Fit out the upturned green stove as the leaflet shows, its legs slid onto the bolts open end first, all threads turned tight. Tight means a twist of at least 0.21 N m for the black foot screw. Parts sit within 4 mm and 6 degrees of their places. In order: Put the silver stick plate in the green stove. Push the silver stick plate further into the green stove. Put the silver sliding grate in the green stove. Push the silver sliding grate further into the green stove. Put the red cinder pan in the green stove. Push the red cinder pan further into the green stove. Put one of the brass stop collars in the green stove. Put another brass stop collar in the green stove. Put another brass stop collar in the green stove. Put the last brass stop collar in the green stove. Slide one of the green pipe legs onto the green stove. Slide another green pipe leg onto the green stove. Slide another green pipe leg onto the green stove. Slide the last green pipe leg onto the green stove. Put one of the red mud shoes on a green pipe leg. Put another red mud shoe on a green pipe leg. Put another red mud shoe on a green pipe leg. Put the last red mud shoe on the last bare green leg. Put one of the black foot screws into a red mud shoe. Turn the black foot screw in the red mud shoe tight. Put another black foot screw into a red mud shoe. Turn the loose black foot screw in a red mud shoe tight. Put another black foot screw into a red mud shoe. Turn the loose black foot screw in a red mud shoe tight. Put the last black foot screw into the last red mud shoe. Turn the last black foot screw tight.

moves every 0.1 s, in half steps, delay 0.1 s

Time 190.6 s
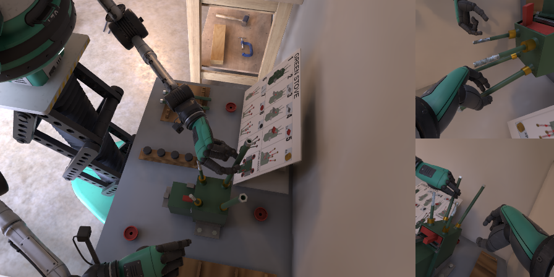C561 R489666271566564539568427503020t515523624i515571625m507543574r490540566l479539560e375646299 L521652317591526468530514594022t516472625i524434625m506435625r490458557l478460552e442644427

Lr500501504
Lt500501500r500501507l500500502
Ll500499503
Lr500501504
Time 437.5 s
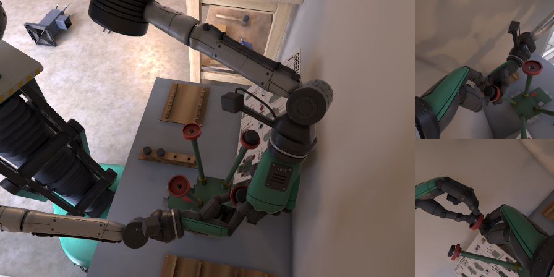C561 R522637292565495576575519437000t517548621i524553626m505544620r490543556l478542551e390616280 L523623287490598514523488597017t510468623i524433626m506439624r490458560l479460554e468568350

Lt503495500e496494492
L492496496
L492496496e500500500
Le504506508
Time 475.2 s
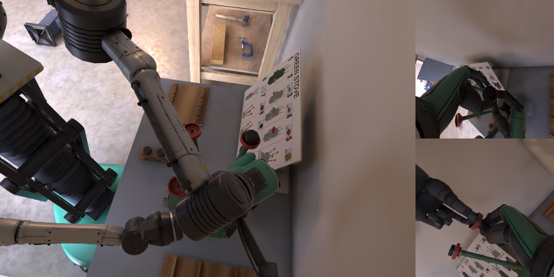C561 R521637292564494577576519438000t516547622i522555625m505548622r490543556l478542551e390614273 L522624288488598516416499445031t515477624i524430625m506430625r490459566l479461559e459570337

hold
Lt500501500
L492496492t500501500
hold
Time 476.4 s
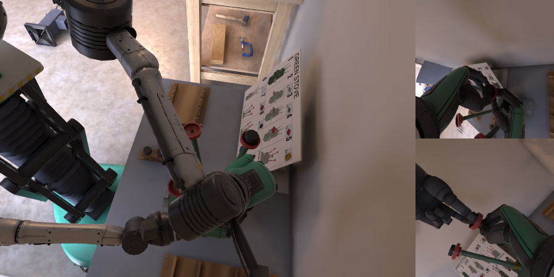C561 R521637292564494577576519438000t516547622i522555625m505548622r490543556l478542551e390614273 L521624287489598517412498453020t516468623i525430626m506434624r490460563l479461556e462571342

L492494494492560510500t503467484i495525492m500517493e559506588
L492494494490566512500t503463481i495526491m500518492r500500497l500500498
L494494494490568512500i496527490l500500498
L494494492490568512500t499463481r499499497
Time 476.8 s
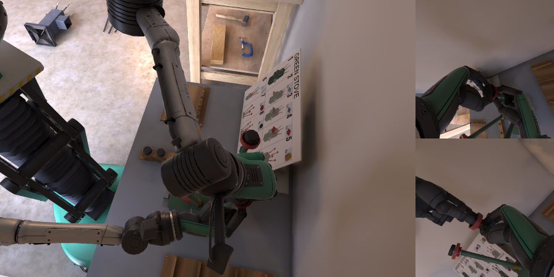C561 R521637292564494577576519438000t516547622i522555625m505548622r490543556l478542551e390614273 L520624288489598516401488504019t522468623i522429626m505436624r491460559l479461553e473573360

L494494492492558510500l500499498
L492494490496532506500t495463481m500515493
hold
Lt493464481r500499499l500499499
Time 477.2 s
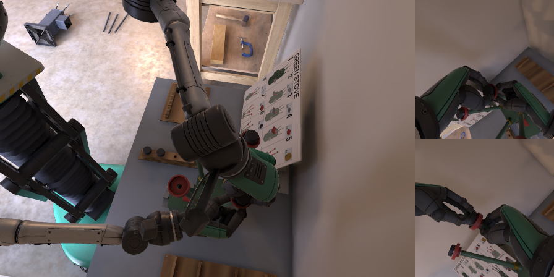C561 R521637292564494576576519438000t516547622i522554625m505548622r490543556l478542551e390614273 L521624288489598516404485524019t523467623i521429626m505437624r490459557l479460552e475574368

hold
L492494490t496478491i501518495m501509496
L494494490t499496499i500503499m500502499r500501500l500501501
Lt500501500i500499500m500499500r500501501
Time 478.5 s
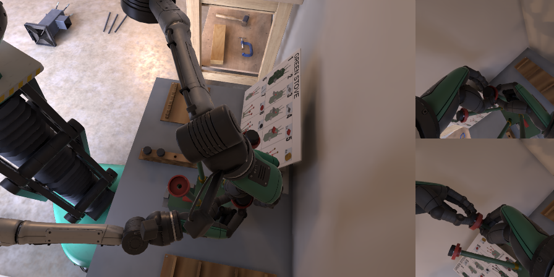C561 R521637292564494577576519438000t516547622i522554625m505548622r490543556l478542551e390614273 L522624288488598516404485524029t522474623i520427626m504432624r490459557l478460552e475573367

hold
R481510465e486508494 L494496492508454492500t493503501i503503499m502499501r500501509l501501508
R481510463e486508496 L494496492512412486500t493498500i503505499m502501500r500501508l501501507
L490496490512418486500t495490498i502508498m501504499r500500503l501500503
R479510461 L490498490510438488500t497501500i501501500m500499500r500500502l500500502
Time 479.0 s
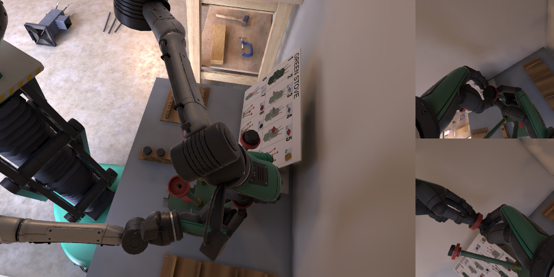C561 R521637292564494577576519438000t516547622i522554625m505548622r490543556l478542551e390614274 L522624288488598515402490485028t516475624i523431625m506432625r490460565l479461558e470572354

L494498492510450490500t499503501
R481512461 L494498494508452492500t500504501i500497501r500500502
L490498492506464492500t500503501
L490498492504482496500t501501500
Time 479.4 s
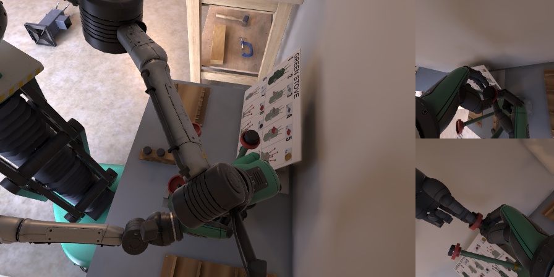C561 R521637292564494577576519438000t516547622i522554625m505548623r490543556l478542551e390614274 L522624288488598515414497449031t514477624i524430626m506430625r490460566l479461560e460570338

L492498492504496498500t501499500
hold
hold
L492498490t500494500i500507500m500505500
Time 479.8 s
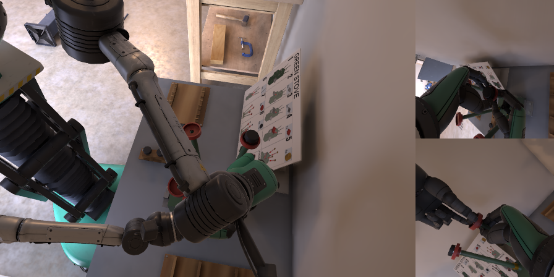C561 R521637292564494577576519438000t516547622i522554625m505548623r490543556l478542551e390614274 L522624288488598516416499445031t515476625i523430626m506430625r490460566l479461560e458569336

L490498488t500489500i500511500m500511500
L488496488t500495499i500503499m500502499
L486498486500504500500t502482494i499508497m500509496r500499498l500499498
L484498486498508502500t504467485i497516493m499517491r500500497l501500497
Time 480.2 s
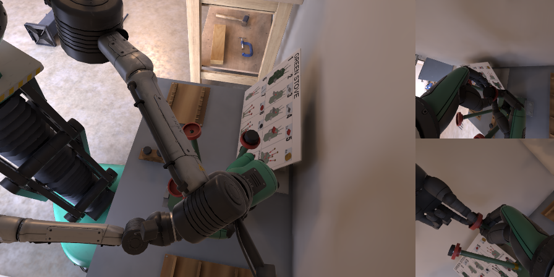C561 R521637292564494577576519438000t516547622i522554625m505548623r490543556l478542551e390614274 L521623288489598516416499446026t515473625i524432626m506430627r490460566l479461560e459570337

L486496486498516502500t505461480i497522492m499522490r500500497l501500497
L488496486496534506500r500500497l501499497
L488494490492554510500i498524491r500500497l501500498e558506582
L490494490490564512500r500500497l500500498
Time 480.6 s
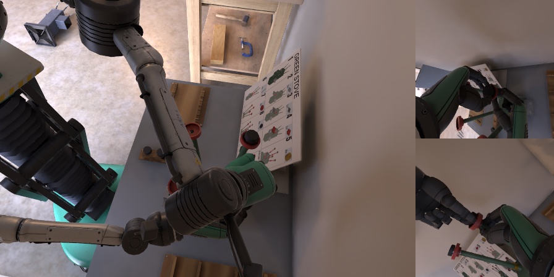C561 R521637292564494577576518438000t516547622i522554625m505548623r490543556l478542551e390615274 L521624288489598517408497462023t517468623i523429626m504429626r490460562l479460556e468572349

L492494490490568514500r500500497l500500498
L492494488488570514500t498465482l500500498
L492494486488568512500t498465482r500499497l500499498
L490494484492546508500
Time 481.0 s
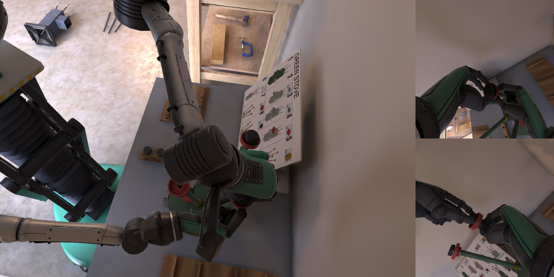C561 R521637292564495577576518438000t516547622i522554625m505548623r490543556l478542551e390615274 L521624289489598517401487510021t525467623i525429626m502432625r490460559l479460553e475573366

hold
L488492484498506504500r499499499l500499499
hold
hold
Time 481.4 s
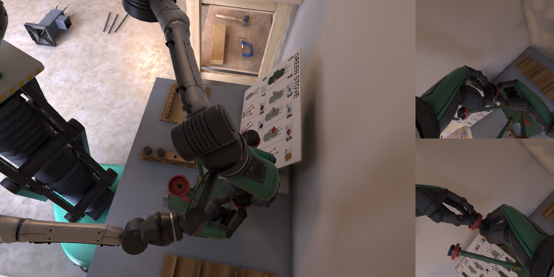C561 R521637292564494577576518438000t517546623i522554625m505548623r490543556l478542551e390615274 L521624289489598517404485524021t525467623i526429626m502432625r490459557l478459552e475574367

L488494484t499466483r500499499
L489494482t497474489i496520494m502516493r500500501l500500501
L491494482t494492497i497509497m503506497r500500504l501502503
L493494482498500502500t491507501i498501499m504498499r500502508l500501505
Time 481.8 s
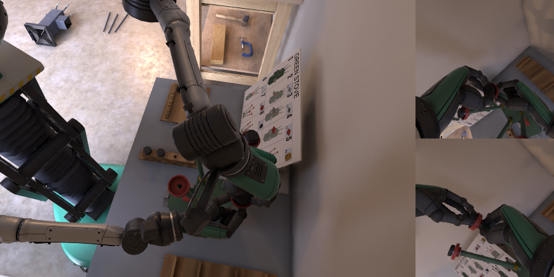C561 R521637292564494577576518438000t517546623i522554625m505548623r490543556l478542551e390615274 L521624289489598517404485524022t526468623i525429626m502432625r490458558l478459553e475574367

L495494482t490510502i499500500m504497500l500501503
L496496484500500500500t489509501m503498500r500500504l500500502
Li500499500r500500502l500500502
Lt499501500m500499500r500500502
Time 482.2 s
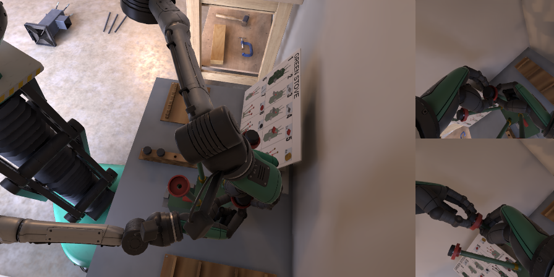C561 R521637292564494577576518438000t517546623i522554625m505548623r490543556l478542551e390615274 L522624287488598516404485523033t515478625i524429626m506429625r490460564l478460556e475573366

hold
L494496492l501500501
Lt501499500
hold
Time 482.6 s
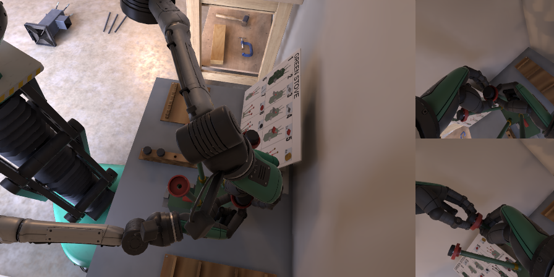C561 R521637292564494577576518438000t517546623i522554625m505548623r490543556l478542551e390615274 L522624288488598516404485523033t515478625i524429625m506429625r490460566l479460558e475573366

L494498492502492498500t500499500l500501501
L492498492506454492500t500494499i500502500m500502500r500500499
L492496490512418486500t500499500i500501500m500501500r501500500
L490496488512422486500r501500500
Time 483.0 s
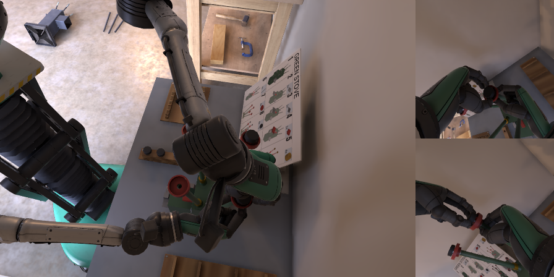C561 R521637292564494577576518438000t517546622i522554625m505548623r490543556l478542551e390615274 L522624288488598516402490484029t515475624i524430625m506430625r490460566l478461559e472573357

L490498488510440488500r500500501
L492498492510448490500r499500500
L492498494508452492500
L492498494506466494500
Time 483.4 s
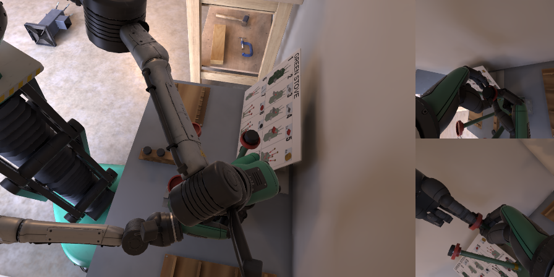C561 R521637292564494577576518438000t517546622i522554625m505548623r490543556l478542551e390615274 L522624288488598515414497448030t515476624i524430625m506430625r490460566l478461559e462571341

L492498492504484496500
hold
hold
L492498492t500499500
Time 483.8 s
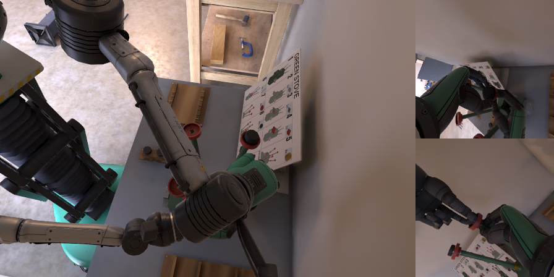C561 R521637292564494577576518438000t517546622i522554625m505548623r490543556l478542551e390615274 L522624287488598516417499445030t515476624i524430625m506430625r490460566l478461559e458569336

L490498490t500493500i500506500m500506500
L490498488t500489500i500511500m500511500
L488498488t501490498i499505499m500504499r500500499
L486498488500504500500t503477491i498512496m500507496r500500497l501499498
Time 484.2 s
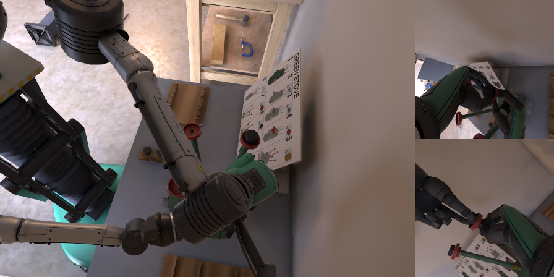C561 R521637292564494577576518438000t517546622i522554625m505548623r490543556l478542551e390615274 L521623287488598516417499445023t515472625i525431627m506435626r490460566l478461559e458570336

L486498486500510502500t505463482i497520492m499515492
L486498486498516502500t505463481i497525491m499518491r500500497l501499497
L488496488494534506500t505463481i496529489m499521490r500500497e548506561
L490494490492554510500t504464482i495530489l500500498e558502584
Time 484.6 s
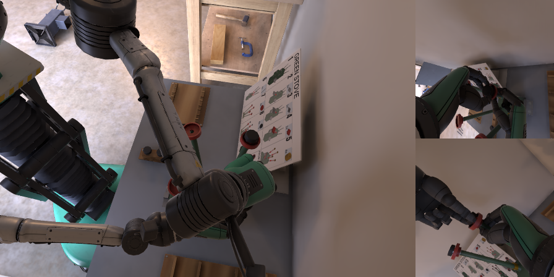C561 R521637292564494577576518438000t517546622i522554625m505548623r490543556l478542551e390615274 L520624288489598516407496462020t518467623i524429626m506435624r490460562l479460556e464571345

L490494492492564512500r500500497l500500498e550504587
L490494492490568512500m500519491l500500498
L492494490490570512500t497464482i499531489m500517492r500499497l500499498
L492492490492566512500
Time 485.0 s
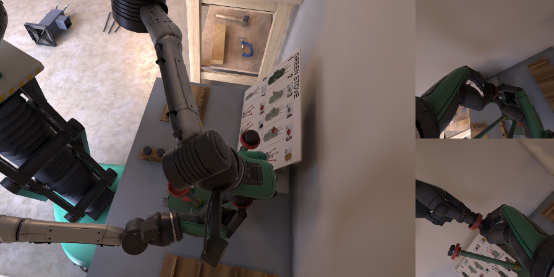C561 R521637292564495577576518438000t517546623i522554625m505548623r490543556l478542551e390615274 L520624289489598516401487511018t523467623i522428626m505438624r490460559l478459553e474573363

L490492488494544508500t493464481r500499498l500499498
L490494486
Lt492464481r500499498l500499498
L488494486500504502500
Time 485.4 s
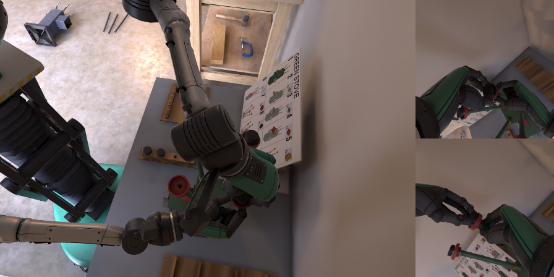C561 R521637292564495577576518438000t517546623i522554625m505548623r490543556l478542551e390615274 L520624289489598516404485523018t522467623i524428626m505438624r490459557l478458551e475574367

Lt491465481r500499499
hold
Lt494470486i497525492m501513494r500499500
L490494488t496488496i499510498m501505498
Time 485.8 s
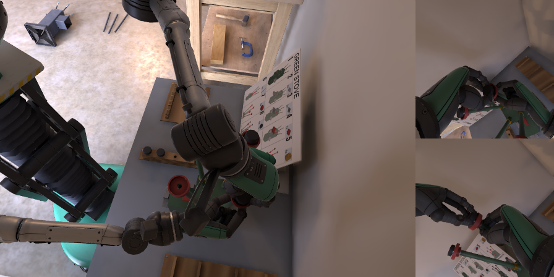C561 R521637292564495577576518438000t517546623i522554625m505548623r490543556l478542551e390615274 L520624289489598516404485523018t522467623i525428626m504438624r490458556l478458551e475574367

L492494486t501500500i500499500m500499500r500501500
L496494486500502500500t500501500i500499500r500501500
L498496486t499502500i500498500m500498500
L498496488500500500500t499502500i500497500m500498500
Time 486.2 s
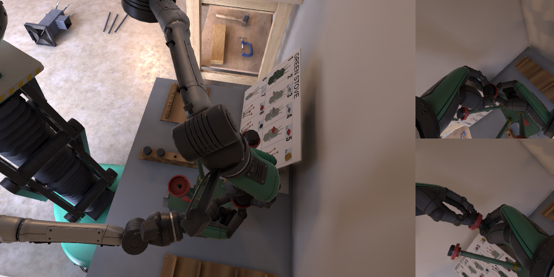C561 R521637292564494577576519438000t517546623i522554625m505548623r490543556l478542551e390615274 L521624288488598516404485524024t523471624i525426626m504435625r490459556l478458551e475574367

L498498488t498505500i500495500m500495500r500500501l500500501
L498498490t495507500i499499499m501494500r500500503l500502504
Lt492507500i499503499r500501503l500501503
Lt494504500i499505499m502498500r500501507l500501504
